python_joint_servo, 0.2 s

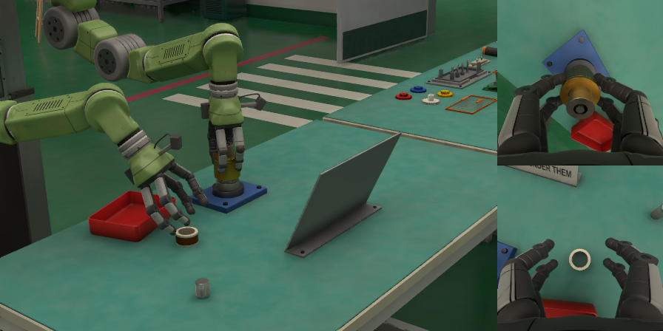R joints -20 -25 64 64 22 -77 112, 570 -25 62, 57 20 -80, 33 -94 0, 77, tips 18 -46 147, 18 46 146, -18 46 147, -18 -46 147. L joints -1 -18 76 50 128 138 -89, 493 192 84, 0 0 -100, 79 -61 0, 38, tips 19 26 145, 18 -27 146, -18 -26 146, -18 26 146. Torso joints 729. Base. Camera 1563 -1090 700, -58 74 -35, 79 61 -3
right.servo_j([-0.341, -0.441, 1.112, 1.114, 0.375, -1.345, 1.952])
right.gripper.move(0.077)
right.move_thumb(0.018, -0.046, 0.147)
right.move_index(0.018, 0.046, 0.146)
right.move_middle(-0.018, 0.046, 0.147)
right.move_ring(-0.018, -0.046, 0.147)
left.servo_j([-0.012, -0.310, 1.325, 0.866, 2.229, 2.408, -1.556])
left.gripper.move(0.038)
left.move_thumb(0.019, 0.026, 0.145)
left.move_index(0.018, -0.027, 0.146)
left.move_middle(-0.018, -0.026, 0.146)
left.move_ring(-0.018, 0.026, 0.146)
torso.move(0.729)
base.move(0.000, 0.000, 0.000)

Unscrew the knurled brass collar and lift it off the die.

right.move_index(0.018, 0.047, 0.146)
right.move_middle(-0.018, 0.047, 0.147)
left.servo_j([-0.011, -0.272, 1.238, 0.952, 2.179, 2.478, -1.102])
left.gripper.move(0.023)
left.move_thumb(0.018, -0.005, 0.131)
left.move_index(0.018, 0.019, 0.121)
left.move_middle(-0.018, 0.019, 0.120)
left.move_ring(-0.018, -0.019, 0.121)
